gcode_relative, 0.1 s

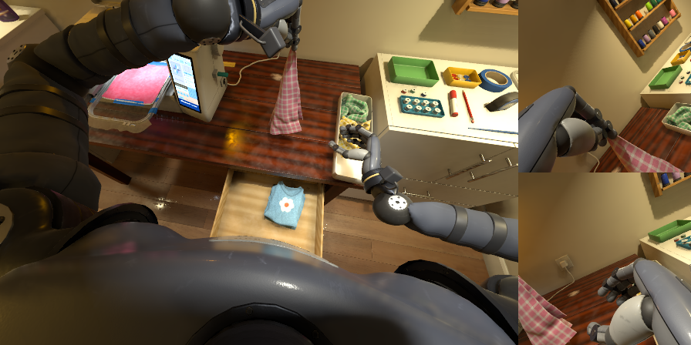R 448 -155 388, 55 74 -37, 83 -50 25, 36, tips 15 21 124, 21 72 126, 4 72 125, -12 73 121, -28 75 109. L 533 20 567, 43 -30 -85, -71 48 -52, 0, tips 12 -56 121, 22 -48 125, 2 -48 126, -12 -47 122, -28 -49 110. Base. Camera 110 11 802, 41 8 -91, 19 -98 0

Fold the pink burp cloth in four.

T1 G91 G1 X-0.9 Y2.4 Z-3.2 A2.5 B1.3 C-0.8 S36.6
T2 G91 G1 X-0.6 Y-0.1 Z0.8
